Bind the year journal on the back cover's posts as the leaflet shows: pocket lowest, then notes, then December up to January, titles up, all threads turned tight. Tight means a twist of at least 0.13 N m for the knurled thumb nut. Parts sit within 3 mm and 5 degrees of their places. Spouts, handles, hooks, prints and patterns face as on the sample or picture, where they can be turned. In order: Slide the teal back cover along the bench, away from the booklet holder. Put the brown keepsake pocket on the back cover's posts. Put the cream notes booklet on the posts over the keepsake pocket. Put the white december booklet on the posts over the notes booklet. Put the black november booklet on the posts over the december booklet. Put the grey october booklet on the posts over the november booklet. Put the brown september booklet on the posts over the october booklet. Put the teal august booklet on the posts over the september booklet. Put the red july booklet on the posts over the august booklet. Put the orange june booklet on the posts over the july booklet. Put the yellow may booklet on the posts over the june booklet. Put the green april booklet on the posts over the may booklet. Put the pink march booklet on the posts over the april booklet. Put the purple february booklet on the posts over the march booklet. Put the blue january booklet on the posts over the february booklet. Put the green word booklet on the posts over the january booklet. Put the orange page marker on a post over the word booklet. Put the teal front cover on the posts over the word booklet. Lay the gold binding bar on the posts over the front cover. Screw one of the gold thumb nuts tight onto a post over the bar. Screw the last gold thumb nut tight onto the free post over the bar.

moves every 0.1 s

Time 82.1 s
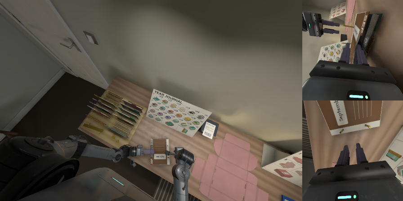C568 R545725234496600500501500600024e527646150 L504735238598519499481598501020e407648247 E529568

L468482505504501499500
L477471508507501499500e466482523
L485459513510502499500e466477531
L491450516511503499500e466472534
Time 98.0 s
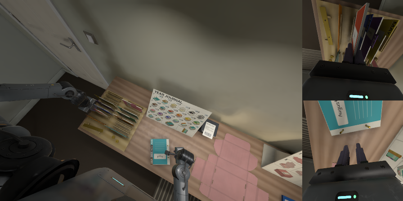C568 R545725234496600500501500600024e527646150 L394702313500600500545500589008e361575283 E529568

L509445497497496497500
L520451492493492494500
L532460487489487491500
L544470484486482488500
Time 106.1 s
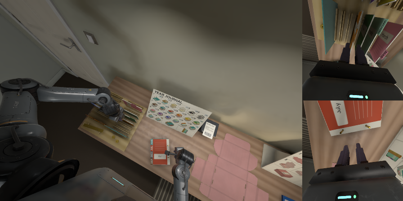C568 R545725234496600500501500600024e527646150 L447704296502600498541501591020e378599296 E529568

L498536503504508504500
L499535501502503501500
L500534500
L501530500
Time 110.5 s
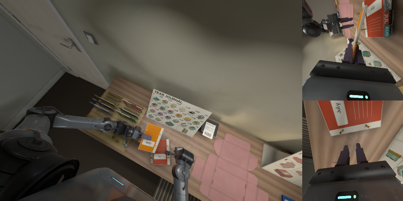C568 R545725234496600500501500600024e527646150 L501703258590538478471590533008e380625273 E529568

L513531455482480490500e517537447
L515529461485483490500e523534449
L516528470488487490500e529530454
L517524481492491490500e532525465
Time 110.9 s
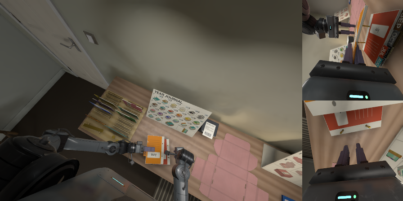C568 R545725234496600500501500600024e527646150 L507716241598520495481598504008e390640251 E529568

L517519490496495491500
L514514496499498494500
L510509500500500496500
L505505501
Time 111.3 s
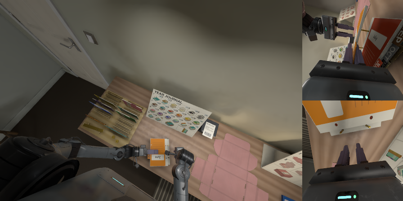C568 R545725234496600500501500600024e527646150 L513722238600509499491600500008e402647244 E529568

hold
L500501499500500500500
hold
hold
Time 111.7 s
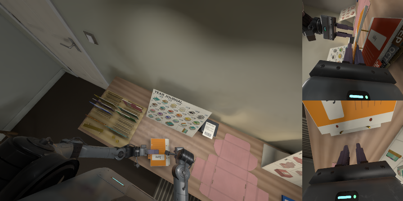C568 R545725234496600500501500600024e527646150 L514723238600508499492600500008e403647244 E529568

L505500500
L510501500
L512501500
L509502500
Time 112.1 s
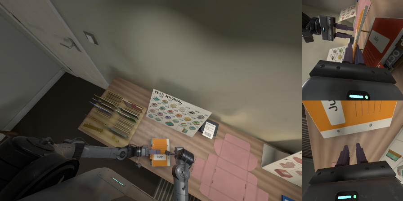C568 R545725234496600500501500600024e527646150 L517723238600508499492600500008e406648244 E529568

L504503500
L501504500
L500506500
L500508500
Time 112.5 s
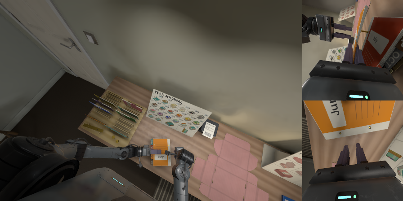C568 R545725234496600500501500600024e527646150 L518725238600508499492600500008e408649243 E529568

L500512500500499503500
L500515500500499506500
L501515499500500507500
L501514500500500507500
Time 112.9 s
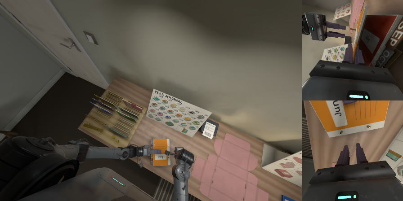C568 R545725234496600500501500600024e527646150 L519731238599515499485599500008e411650242 E529568

L500508500
L500503500
hold
hold
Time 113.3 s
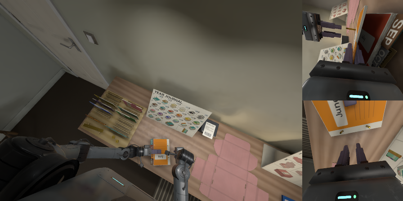C568 R545725234496600500501500600024e527646150 L519733238598519499481598500008e411650242 E529568

L500499500500500500512
hold
hold
hold
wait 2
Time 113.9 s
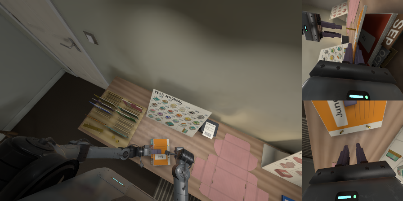C568 R545725234496600500501500600024e527646150 L519733238598519499481598500008e411650242 E529568

hold
hold
L499500500
L495500500
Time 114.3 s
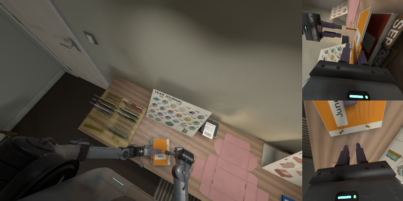C568 R545725234496600500501500600024e527646150 L519733238598519499481598500020e411650242 E529568

L489500500
L480500500
L471500500
L465498501501501500500
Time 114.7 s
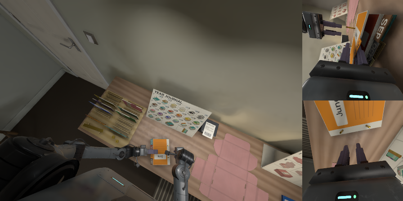C568 R545725234496600500501500600024e527646150 L510733238598519499481598500020e405648242 E529568

L463493503502501500500
L468483506504501500500e468485511
L476472509507501499500e466481516
L485460513510502499500
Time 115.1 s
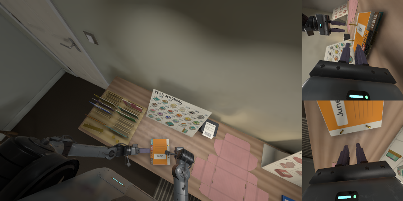C568 R545725234496600500501500600024e527646150 L496726241598519499481598507020e391641247 E529568

L490452516512503499500
L490451519513504500500
L487456522513505502500
L480468527512507506500
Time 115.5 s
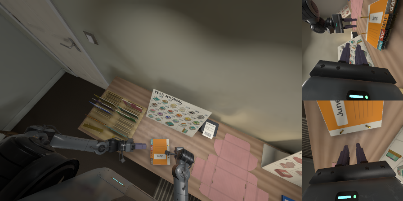C568 R545725234496600500501500600024e527646150 L491705249598521497481595526020e376628258 E529568

L472478532512510510500
L465488536512513513500
L461494539512514515500
L459496541512515516500
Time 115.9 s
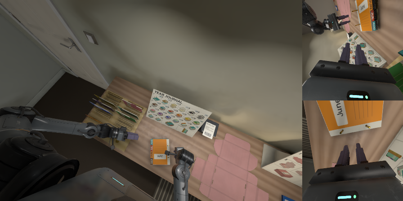C568 R545725234496600500501500600024e527646150 L476699264590541485470583548020e367608274 E529568

L459496541512516515500
L459496541512516515500
L458497540513516515500
L457496541513517514500
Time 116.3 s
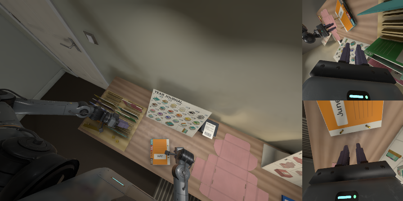C568 R545725234496600500501500600024e527646150 L458697283573564476467564570020e363591282 E529568

L457496542513518514500
L458496542513519514500
L458496542513519513500
L458495543513519513500
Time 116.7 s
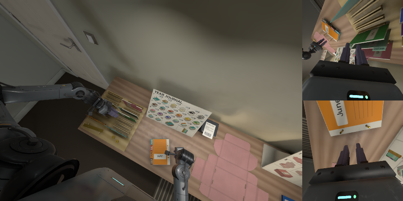C568 R545725234496600500501500600024e527646150 L439695301550582473479542589020e363583285 E529568

L457495543513520513500
L458496543514521513500
L459499542515521513500
L463506540515524513500
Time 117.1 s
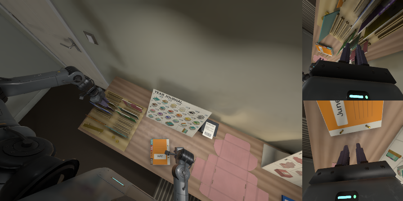C568 R545725234496600500501500600024e527646150 L419693320525595481502519598020e365582288 E529568

L467515536516527513500
L474525528515526511500
L481533520512523510500e510515507
L489537512508516507500
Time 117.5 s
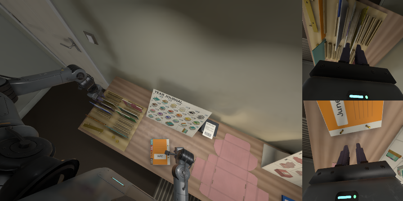C568 R545725234496600500501500600024e527646150 L407702333504600496538502593020e368587290 E529568

L496537507505508504500
L498537501502503502500
L501535500
L501531499
